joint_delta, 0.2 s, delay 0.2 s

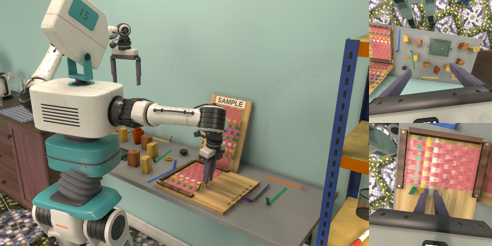R joints 53 101 -78 116 -87 61 -59, 298 -448 57, 4 15 -99, 95 -30 -1, 21. L joints 132 8 -115 60 -46 97 -134, 504 65 407, 0 0 -100, 0 100 0, 128. Torso joints 389. Base. Camera -1012 -879 816, 87 36 -34, 38 -92 -1

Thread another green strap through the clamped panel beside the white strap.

R524571517447552530603500 L501497501493501505498500 T497 B500500500
